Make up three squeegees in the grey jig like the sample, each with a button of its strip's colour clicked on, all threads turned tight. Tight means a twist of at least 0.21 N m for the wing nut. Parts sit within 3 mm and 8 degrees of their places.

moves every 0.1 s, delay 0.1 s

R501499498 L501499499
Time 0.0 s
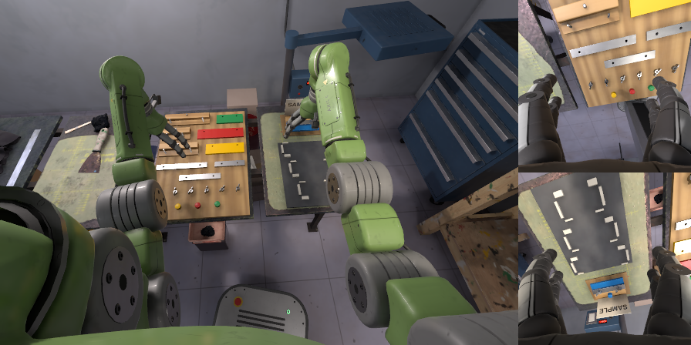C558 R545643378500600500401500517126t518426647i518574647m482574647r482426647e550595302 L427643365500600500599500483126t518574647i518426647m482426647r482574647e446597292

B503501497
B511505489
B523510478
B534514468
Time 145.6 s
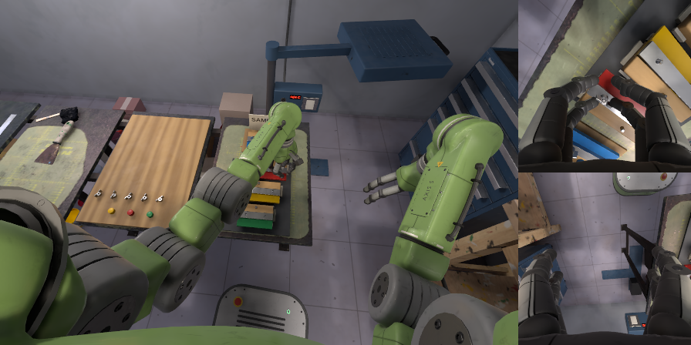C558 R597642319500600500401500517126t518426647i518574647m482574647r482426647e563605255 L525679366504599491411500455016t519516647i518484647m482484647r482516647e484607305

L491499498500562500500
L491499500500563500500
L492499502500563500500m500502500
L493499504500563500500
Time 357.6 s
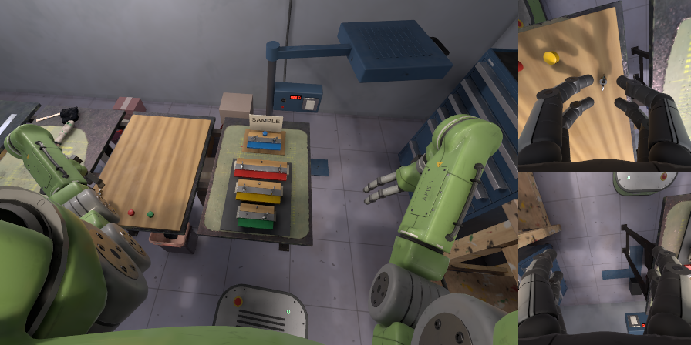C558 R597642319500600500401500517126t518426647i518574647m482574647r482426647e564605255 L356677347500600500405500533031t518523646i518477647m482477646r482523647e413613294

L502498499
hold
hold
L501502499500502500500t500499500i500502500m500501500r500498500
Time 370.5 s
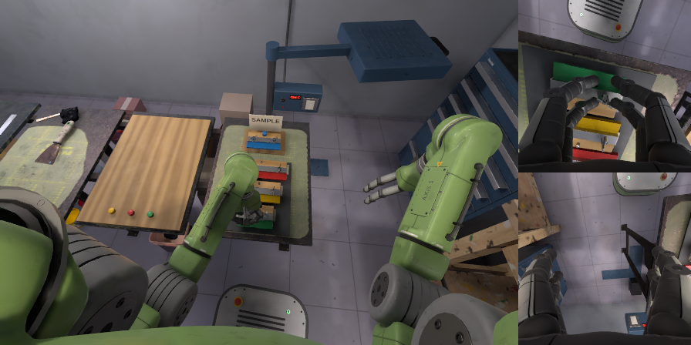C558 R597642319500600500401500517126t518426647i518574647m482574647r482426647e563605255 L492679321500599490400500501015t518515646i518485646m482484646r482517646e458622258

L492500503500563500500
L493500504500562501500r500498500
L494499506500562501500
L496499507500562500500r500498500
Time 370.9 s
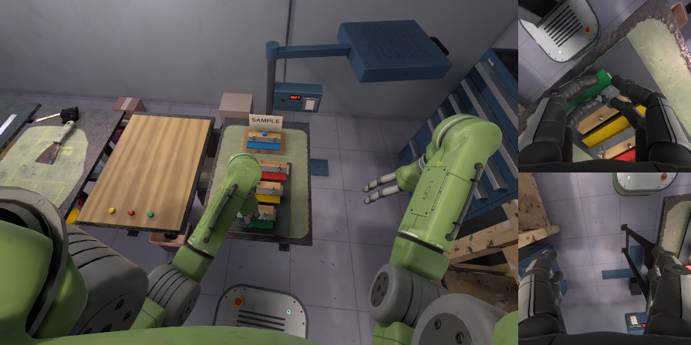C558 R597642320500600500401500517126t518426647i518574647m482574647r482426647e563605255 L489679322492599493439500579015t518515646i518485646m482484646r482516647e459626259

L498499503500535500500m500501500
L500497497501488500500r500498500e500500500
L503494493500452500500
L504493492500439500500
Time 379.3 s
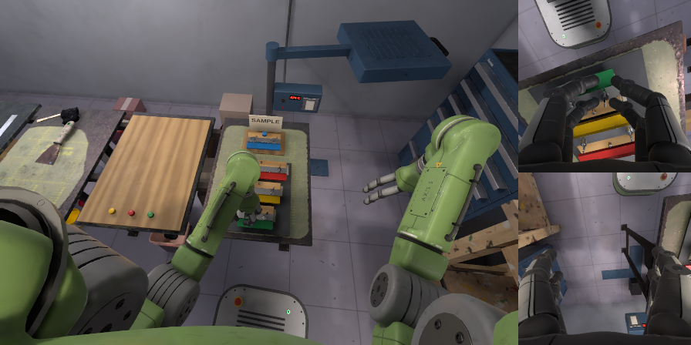C558 R597643319500600500401500517126t518426647i518574647m482574647r482426647e563605255 L491676321496599490406500534015t518515646i518485646m482485647r482515646e459625259

L508496500500437500500
L507498502500437500500e498493497
L506499503500438500500e498497496
L505500504500438499500
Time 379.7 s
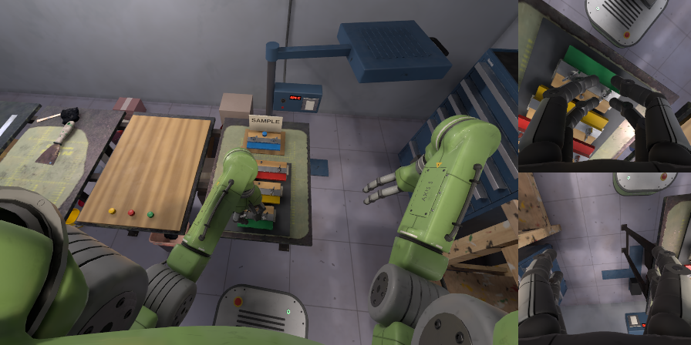C558 R597643319500600500401500517126t518426647i518574647m482574647r482426647e563605255 L495675322505599491415499447015t518515646i518485646m482485647r482515646e458620258

L505500506500437499500
L503500507500437500500
L501499507500438500500
L499499507501438500500
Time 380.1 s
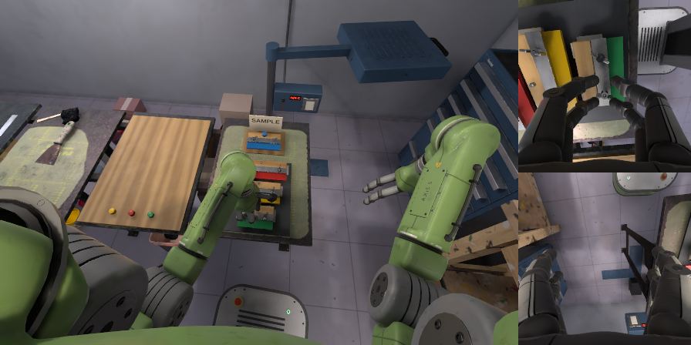C558 R597643319500600500401500517126t518426647i518574647m482574647r482426647e563606255 L497676325510599498488499401015t518515646i518485646m482485647r482515646e457618256

L498499507501442500500e498501496
L498499504500462500500e499505498
L499500501500485500500
hold
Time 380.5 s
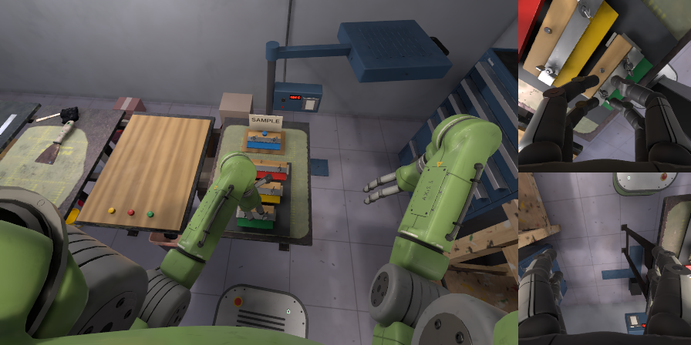C558 R597642320500600500401500517126t518426647i518574647m482574647r482426647e563605255 L496675327509599505552500415015t518515646i518485646m482485647r482515646e457616255

hold
L499507499
L499514498500505500500
L500512495500525500500
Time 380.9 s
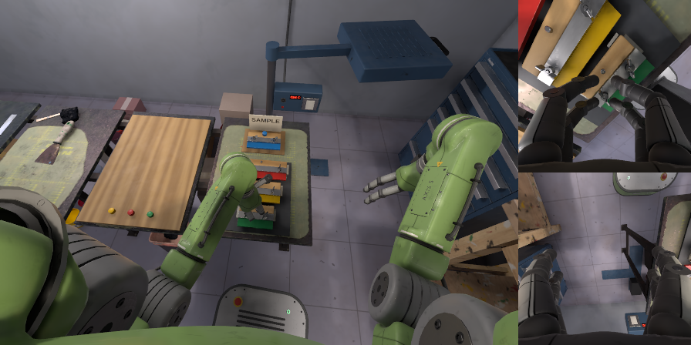C558 R597642320500600500401500517126t518426647i518574647m482574647r482426647e563605255 L496677327509599505552500415015t518515646i518485646m482485647r482515646e457617255

L502505493500547500500
L501501491500560500500
L499500491500563500500
L497500491500563499500
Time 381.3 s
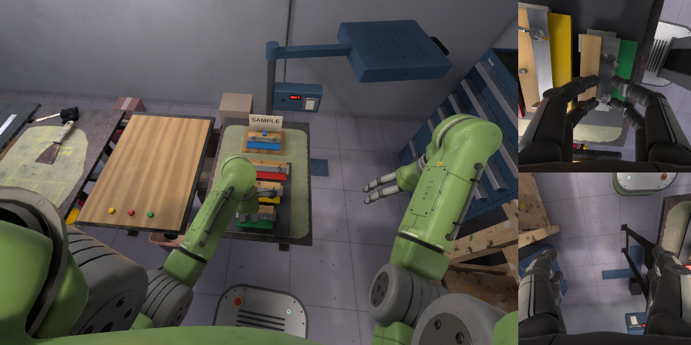C558 R597642319500600500401500517126t518426647i518574647m482574647r482426647e563605255 L497679324510600499488500401015t518515646i518485646m482484647r482516646e457619256

L496499492500563499500
Re500499500 L494500493500563500500e503509505
L493500494500563500500r500499500e503509506
L492500496500563500500e503507505
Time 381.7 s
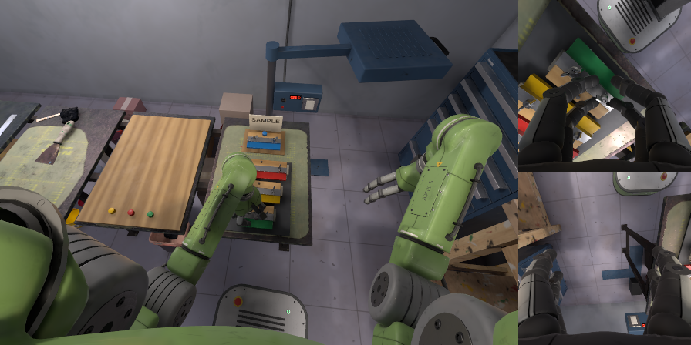C558 R597642319500600500401500517126t518426647i518574647m482574647r482426647e563605255 L495679321506599491415500447015t518515646i518485646m482484647r482516646e458622257

Re500500501 L492499497500563500500e502508504
L492499499500563501500r500499500
L492500502500562501500
L492500504500562500500r500498500
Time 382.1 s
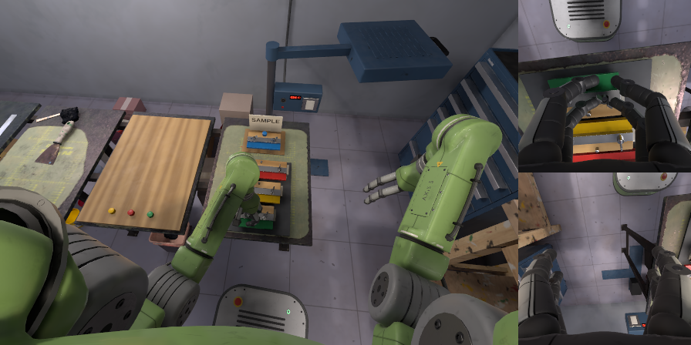C558 R597642319500600500401500517126t518426647i518574647m482574647r482426647e563605255 L491679321496599490406500534015t518515646i518485646m482484647r482517647e458625258

L493499505500562500500
L495499506500563500500
L497499506500555500500r500498499
L499498500500513500500
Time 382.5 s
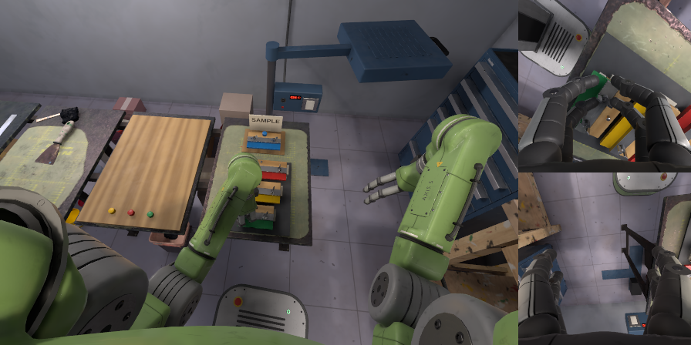C558 R597642319500600500401500517126t518426647i518574647m482574647r482426647e563605255 L488679324490599496467500594015t518515646i518485646m482484647r482516647e459630259

L501496495500467500500r500497499
L503494492500443500500e501488502
L505493492500438500500r500499500
L506493494500437500500r500501500
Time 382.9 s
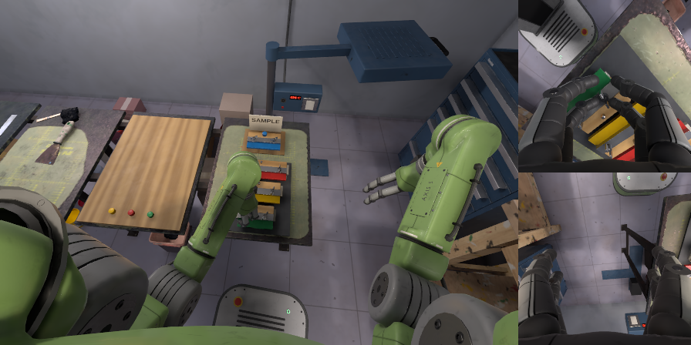C558 R597643319500600500401500517126t518426647i518574647m482574647r482426647e563605255 L489678322493599493430500572015t518515646i518485646m482485647r482514646e459628259

L507494496500437500500
L508495498500437500500
L508496500500438500500
L507498501500438500500e499494497
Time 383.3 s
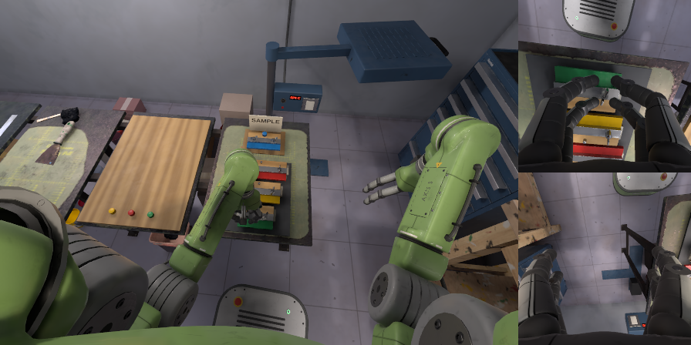C558 R597643319500600500401500517126t518426647i518574647m482574647r482426647e563605255 L493676321501599490401500489015t518515646i518485646m482485647r482515646e458622258

L507499503500438500500
L506500505500437499500
L505499506500437499500
L503499507500438500500
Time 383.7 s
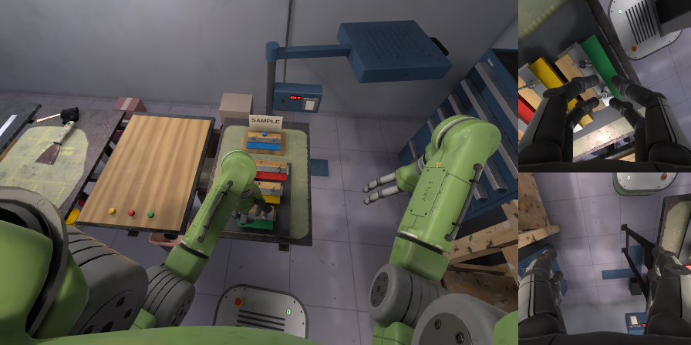C558 R597643319500600500401500517126t518426647i518574647m482574647r482426647e563605255 L496676323509599494446500416015t518515646i518485646m482485647r482515646e458619257

L501499507501438500500
L499500507501438500500
L498500507501441500500e498497496
L498499504500462500500e499500499
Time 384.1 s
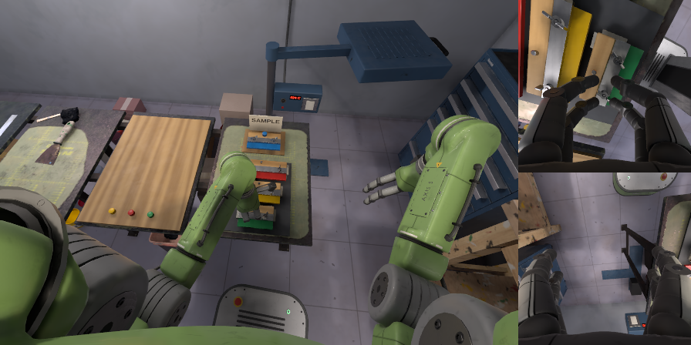C558 R597643319500600500401500517126t518426647i518574647m482574647r482426647e563605255 L497675326510599503532500405015t518515646i518485646m482485647r482515646e457616255

hold
hold
L499500499500500500500
hold
L499501499
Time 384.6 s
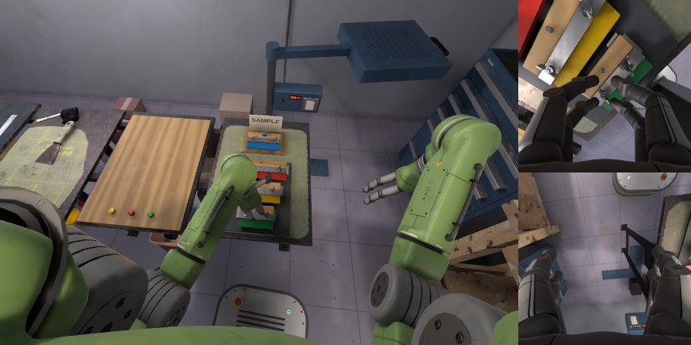C558 R597642319500600500401500517126t518426647i518574647m482574647r482426647e563605255 L496675327509599505553500415015t518515646i518485646m482485647r482515646e457616255

L500508499
L500514499500504500500
L501512496500525500500
L501504493501548500500
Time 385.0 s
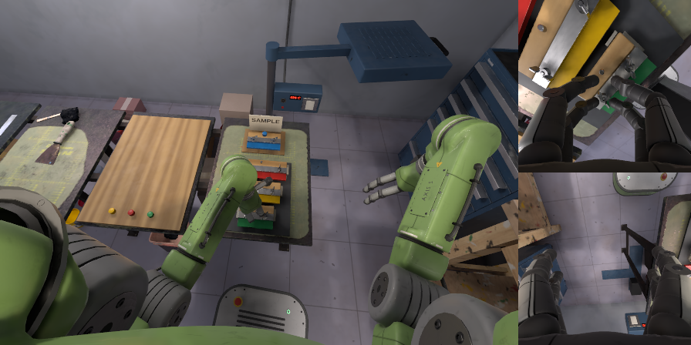C558 R597642320500600500401500517126t518426647i518574647m482574647r482426647e563605255 L496679327509600504548500412015t518515646i518485646m482485647r482515646e457617255

L501500491501560499500
L499500491500562500500
L497499492500562500500
L495500492500563500500
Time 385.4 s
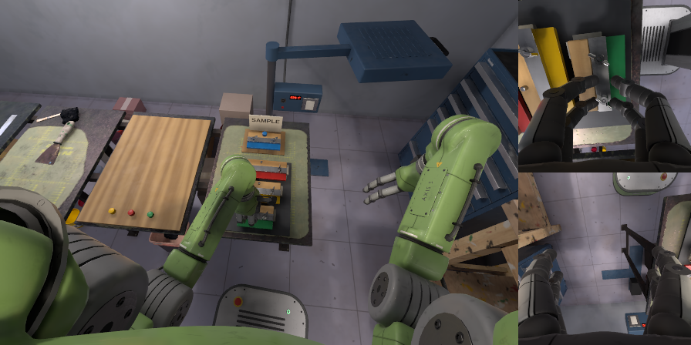C558 R597642319500600500401500517126t518426647i518574647m482574647r482426647e563605255 L496680324510599497466500406015t518515646i518485646m482484647r482516647e457619256

L494499493500563500500
L493499494499563500500e503508506
Re500501501 L492499496499562500500e503510506
L492500498500562500500
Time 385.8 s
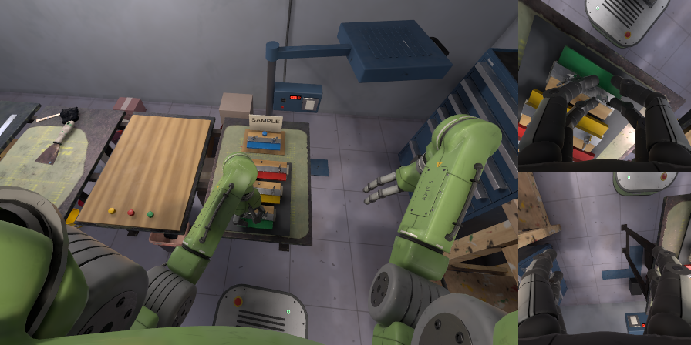C558 R597642319500600500401500517126t518426647i518574647m482574647r482426647e563605255 L494679321504599490405500468015t518515646i518485646m482484647r482516647e458621257

L492500500500563500500
L492500501500563500500
L492499503500562500500
L493499505501562500500r500498500
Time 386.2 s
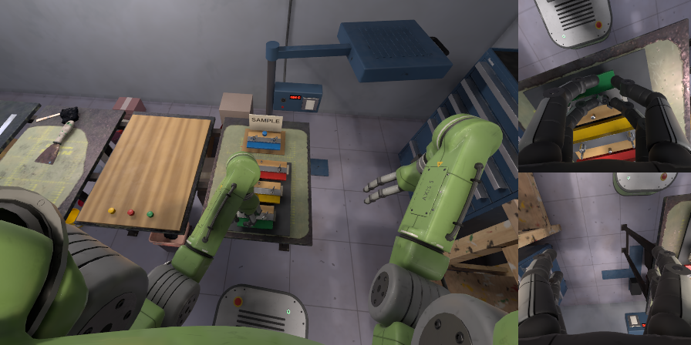C558 R597642319500600500401500517126t518426647i518574647m482574647r482426647e563605255 L490679321495599491416501554015t518515646i518485646m482484647r482517647e459625259

L495500506501563500500
L497499505500555501500
L499497500500513501500
L501495495500467500500r500497499
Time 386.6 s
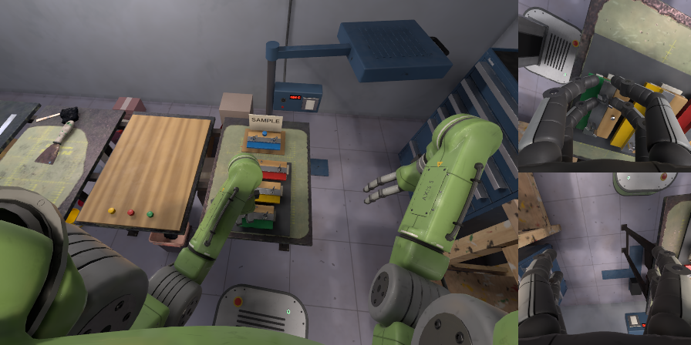C558 R597642319500600500401500517126t518426647i518574647m482574647r482426647e563605255 L488679324490599498479500598015t518515646i518485646m482484647r482517647e459629258

L503494493500443500500e501488502
L505494493500438500500r500500499
L507494494500437500500r500501500
L507494495500437500500
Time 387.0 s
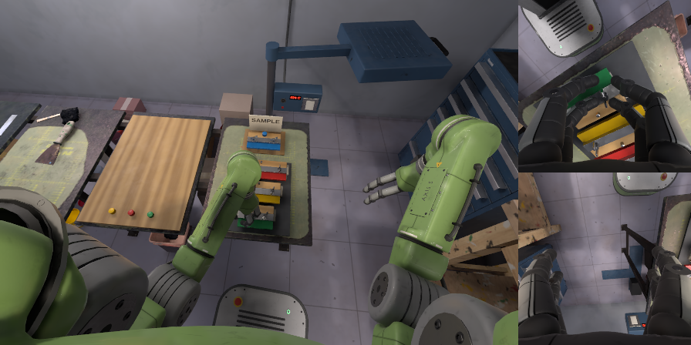C558 R597643319500600500401500517126t518426647i518574647m482574647r482426647e563605255 L490677321494599491416500554015t518515646i518485646m482485647r482514646e459626259

L507495498500437500500
L508496500500438500500
L508498502500438500500e498494497
L507499503500438499500
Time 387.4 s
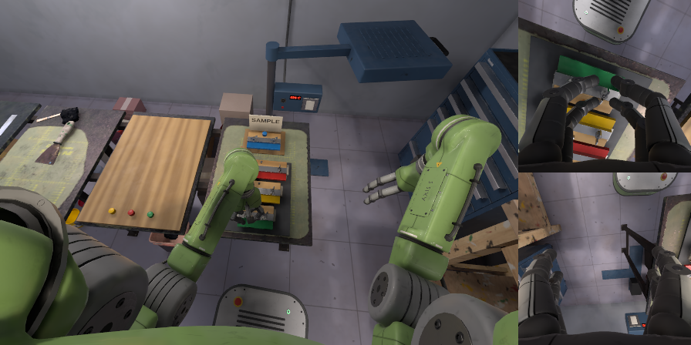C558 R597642319500600500401500517126t518426647i518574647m482574647r482426647e563605255 L494675321503599490405499468015t518515646i518485646m482485647r482515646e458620258

L505500505501437499500
L504499506500437500500
L503499506500438500500
L501499507500438500500
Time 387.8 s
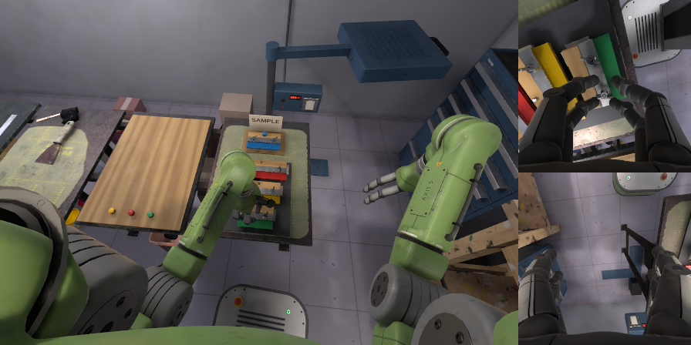C558 R597642319500600500401500517126t518426647i518574647m482574647r482426647e563605255 L496675324510599496467499406015t518515646i518485646m482485647r482515646e457617256

L499500507501438500500e498501495
L498499507501441500500e498504497
L498500504500463500500e499503498
L499499501500485500500e500500500
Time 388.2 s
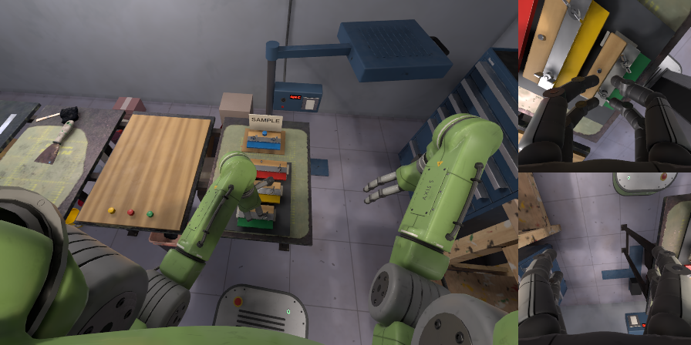C558 R597642320500600500401500517126t518426647i518574647m482574647r482426647e563605255 L496675327509599505548500412015t518515646i518485646m482485647r482515646e457616255

hold
hold
L499508499
L500515499500505500500
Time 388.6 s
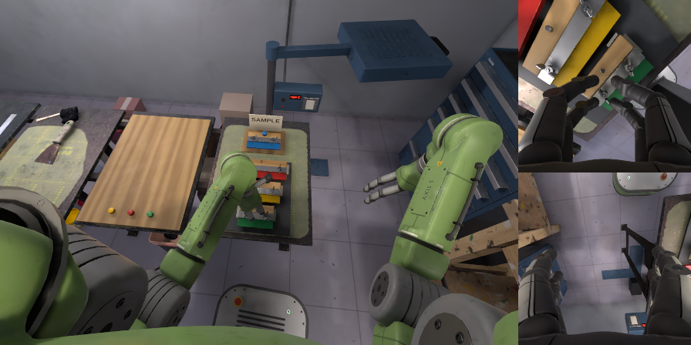C558 R597642319500600500401500517126t518426647i518574647m482574647r482426647e563605255 L496675327509599505553500415015t518515646i518485646m482485647r482515646e457616255

L501512496500525500500
L501504493501548500500
L500500491500560499500
L499500491500562500500
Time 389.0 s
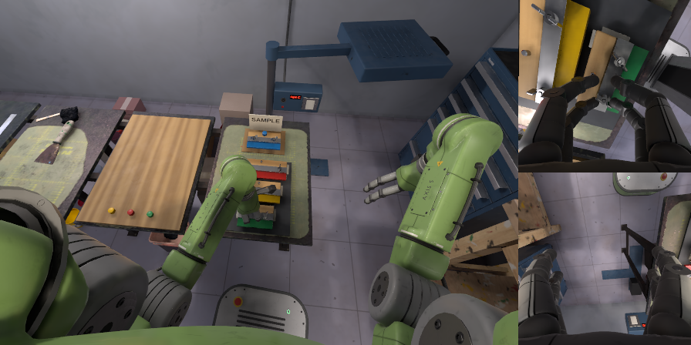C558 R597642319500600500401500517126t518426647i518574647m482574647r482426647e563605255 L497679325510599501510500401015t518515646i518485646m482484647r482516647e457618255

L498500492500563500500
L496500492500563500500
L494499493500563500500
Re500499500 L493500494500562500500e502509505
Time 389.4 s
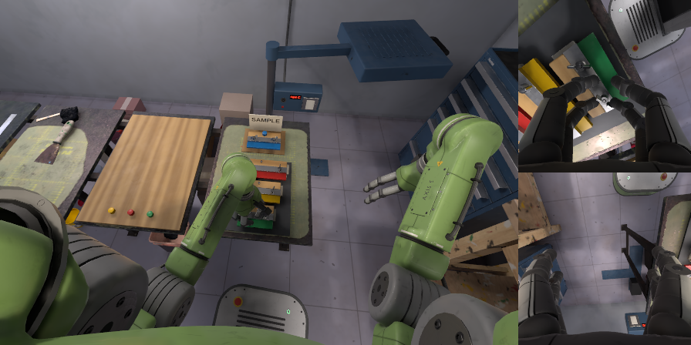C558 R597642319500600500401500517126t518426647i518574647m482574647r482426647e563605255 L495679322507599493429500430015t518515646i518485646m482484647r482516647e458620257

L492499496500563500500e503509505
Re500499500 L491499498499563500500e503509505
L491500499500563501500
L492500501500562500500r500498499
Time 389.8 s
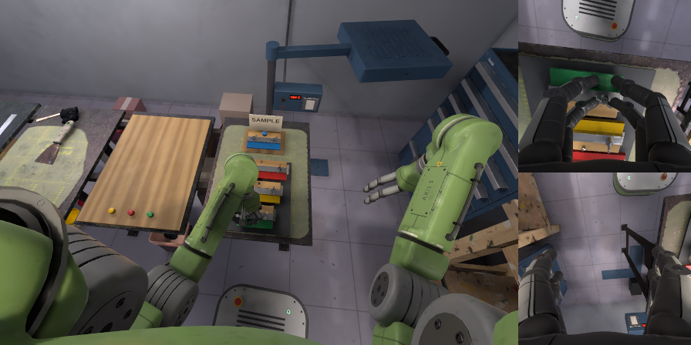C558 R597642319500600500401500517126t518426647i518574647m482574647r482426647e563605255 L492679321499599489401500512015t518515646i518485646m482484647r482517647e458624258

L493500503500562500500
L494499505500562500500
L495499506500562500500
L496499506500555500500r500497500
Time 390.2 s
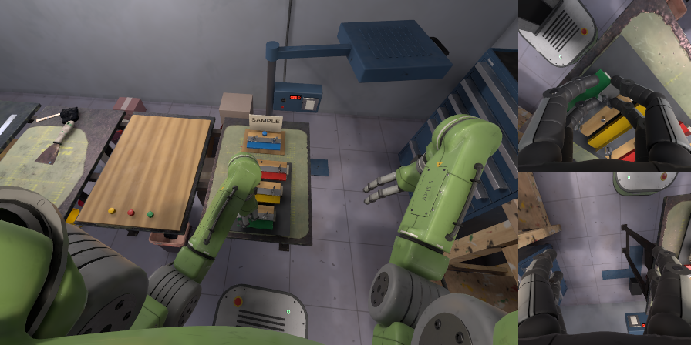C558 R597642319500600500401500517126t518426647i518574647m482574647r482426647e563605255 L489679323492599494447500585015t518515646i518485646m482484647r482517647e459628259

L499497501500514500500
L502495494500467500500
L504494492500442500500e500488501
L505494493500438501500r500499499
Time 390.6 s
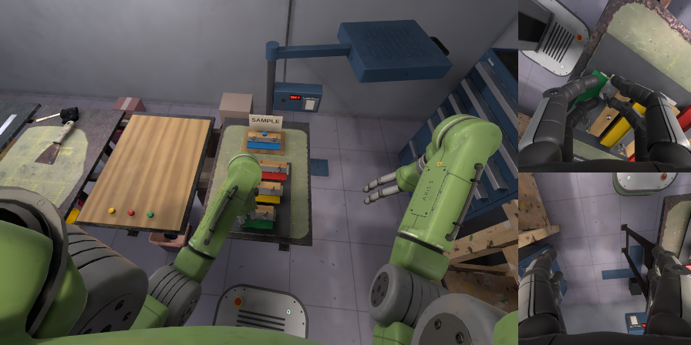C558 R597642319500600500401500517126t518426647i518574647m482574647r482426647e563605255 L489678322492599494447500585015t518515646i518485646m482485647r482514647e459628259

L506494495500438500500r500501500
L507494496500437500500
L508495497500437500500
L508496499500437500500r500501500
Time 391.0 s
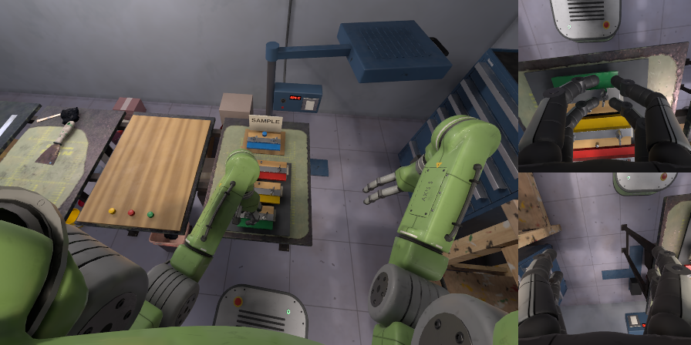C558 R597643319500600500401500517126t518426647i518574647m482574647r482426647e563605255 L492676321499599490401500512015t518515646i518485646m482485647r482515647e459623259

L507497502500437500500e498494497
L506498504500437500500
L506500504500438500500
L505500505501438500500
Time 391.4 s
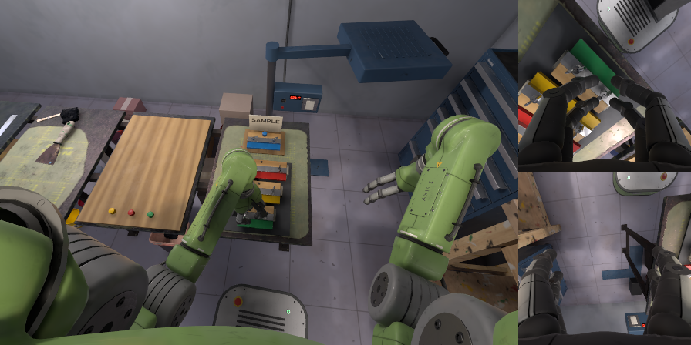C558 R597643319500600500401500517126t518426647i518574647m482574647r482426647e563605255 L495676322507599492429499430015t518515646i518485646m482485647r482515647e458619258

L503500507501438500500
L501499508501438499500
L499499508500438499500
L497500506500442500500e498499496
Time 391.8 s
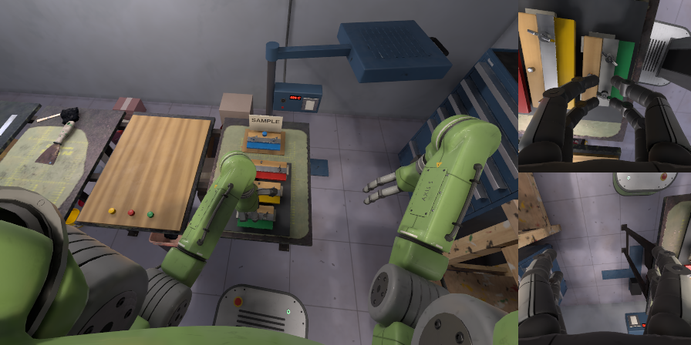C558 R597643319500600500401500517126t518426647i518574647m482574647r482426647e563605255 L497676325510599501510500401015t518515646i518485646m482485647r482515647e457616256

L498500504500462500500e499502498
L499499501e499502499
Le500500500
hold
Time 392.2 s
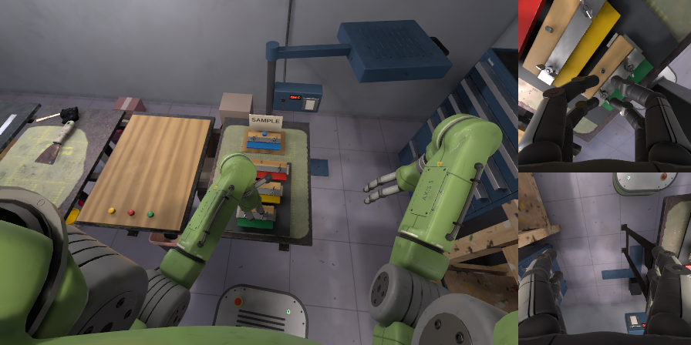C558 R597642319500600500401500517126t518426647i518574647m482574647r482426647e563605255 L496675327509599505552500415015t518515646i518485646m482485647r482515647e457616255

L500501499t500502500i500498500m500498500r500502500
L500508499
L500514498500504500500
L500512495500525500500
L501504493501548500500
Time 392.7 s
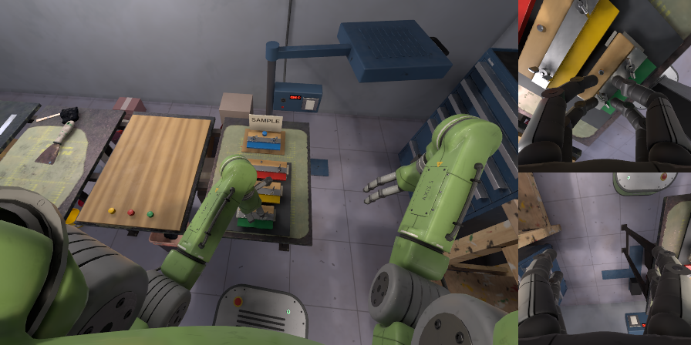C558 R597642319500600500401500517126t518426647i518574647m482574647r482426647e563605255 L496679327509599504548499412018t518517646i518483646m482483647r482517647e457617255

L500500492501560500500
L499500491500562500500
L497500491500563500500
Re500499500 L496500492500562500500e503509506
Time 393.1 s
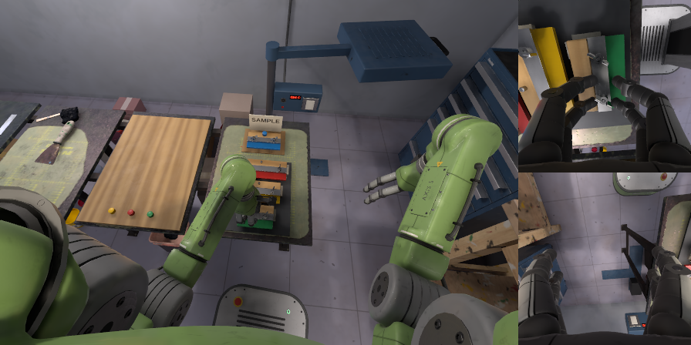C558 R597642320500600500401500517126t518426647i518574647m482574647r482426647e563605255 L496680323510599497466500406019t518517646i518483646m482482647r482518647e457619256

L494499493500562500500
L493499494500563500500
L492500496500563500500
L492499498500563500500
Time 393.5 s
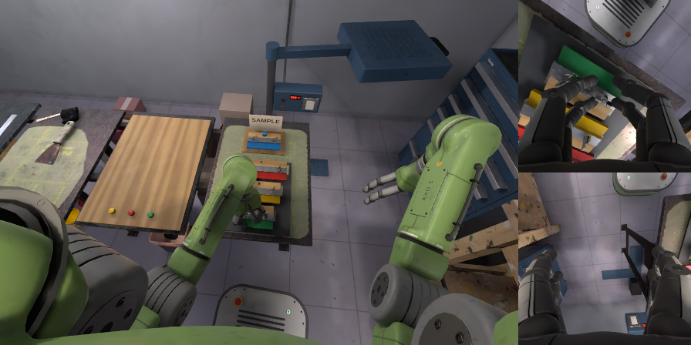C558 R597642319500600500401500517126t518426647i518574647m482574647r482426647e563605255 L494680321504599491405500468019t518517646i518483646m482482647r482518647e458622257

L492499500500562501500r500498499
L492500501500562501500
L492500503500562500500
Re500499500 L493500504500562500500r500497499e501515501
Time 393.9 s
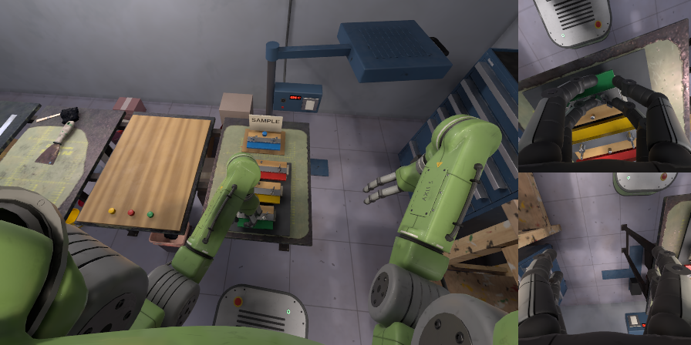C558 R597642319500600500401500517126t518426647i518574647m482574647r482426647e563605255 L490680321495599491416500554019t518517646i518483646m482482647r482519647e459625258

L495499506500563500500
L497499506500556501500
L499497501500515501500m500501499
L501495495500471500500
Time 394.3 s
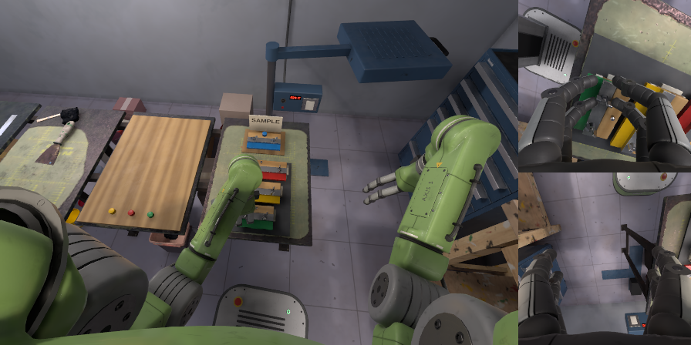C558 R597643319500600500401500517126t518426647i518574647m482574647r482426647e563605255 L488680324489599498479500598019t518517646i518483646m482482647r482518647e459631258

L503494492500447500500m500501500r500497500
L504494493500443500500r500500501
L505493494500443500500
L506494496500443500500r500501500
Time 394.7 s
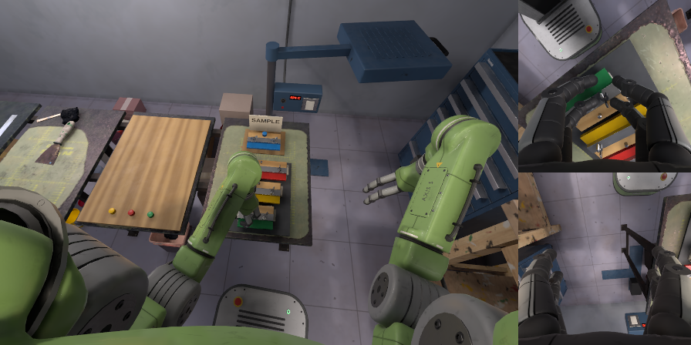C558 R597643319500600500401500517126t518426647i518574647m482574647r482426647e563605255 L490678321494599491420500560019t518517646i518483646m482483646r482516647e459626259

L507495497500442500500m500499500e499491499
L507496499500442500500r500501500
L507498500500443500500
L507499502501443500500
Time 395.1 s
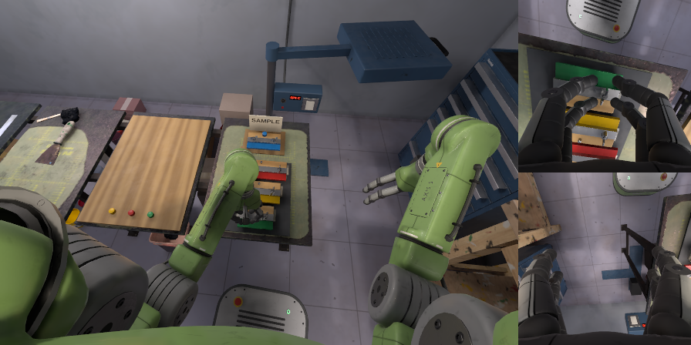C558 R597643319500600500401500517126t518426647i518574647m482574647r482426647e563605255 L493676321502599489402500482019t518517646i518483646m482482647r482517647e458622258

L506499503501442500500
L505499504500442499500
L504499506500443499500
L503500507500443500500e498498496
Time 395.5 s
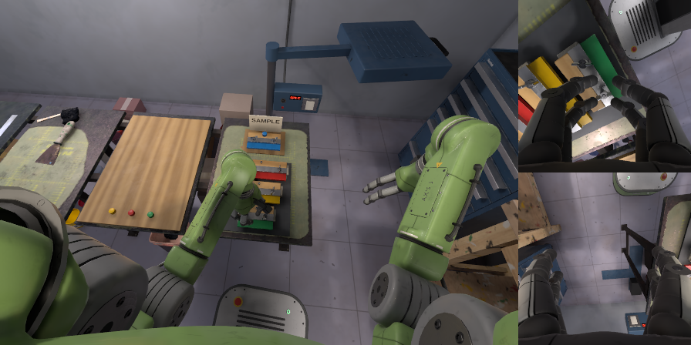C558 R597643319500600500401500517126t518426647i518574647m482574647r482426647e563605255 L496676323509599494447500415019t518517646i518483646m482482647r482517647e458618257

L501502507500443500500
L500504506501443500500
L498506506501443500500
L496508506500443500500
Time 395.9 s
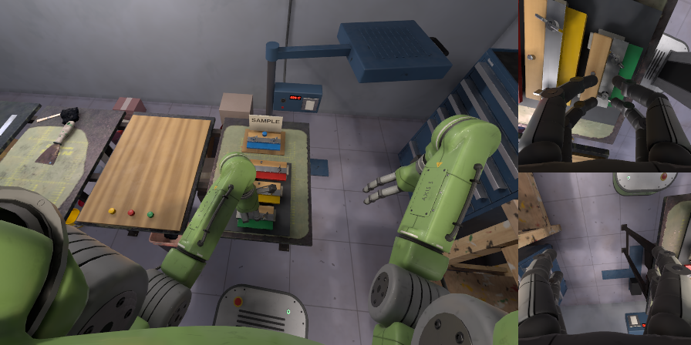C558 R597643319500600500401500517126t518426647i518574647m482574647r482426647e563605255 L496677326510599502526500403019t518517646i518483646m482482647r482517647e457617255

L495508505500443500500e499502498
L495508504501446500500e499505498
L496504503501465500500e499504499
Le500501500
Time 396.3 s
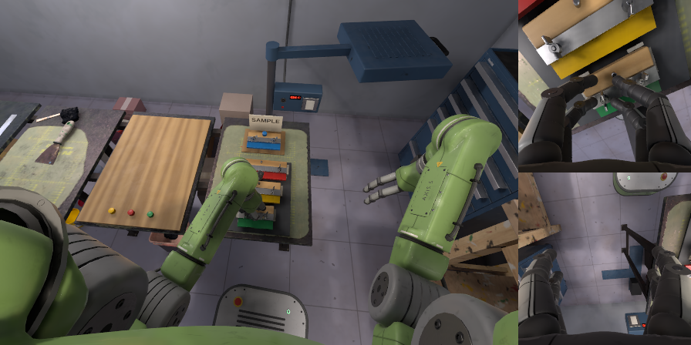C558 R597642320500600500401500517126t518426647i518574647m482574647r482426647e563605255 L495680329505599509586500449019t518517646i518483646m482482647r482517647e456616254

L499500499500498500500
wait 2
Lt500498500i500502500m500503500r500497500
Lt500496500i500504500m500505500r500495500
Lt500496500r500494500
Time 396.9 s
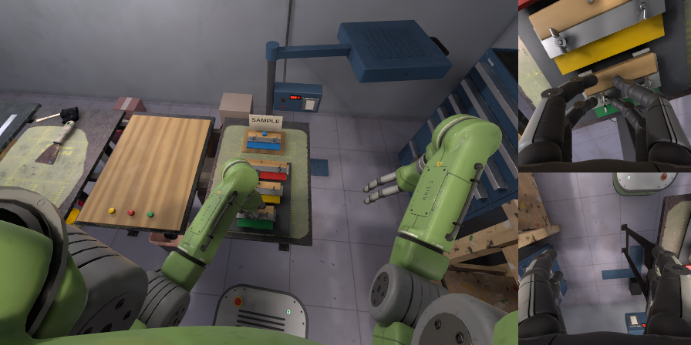C558 R597642320500600500401500517126t518426647i518574647m482574647r482426647e563605255 L494680329505599509588500453018t518517646i518483646m482483647r482517647e456617254

Lt500496500i500504500m500505500r500494500
Lt500496500i500504500m500505500r500499499
Lt500496500i500504500m500500499r500500499
Lt500496500i500504500m500500499
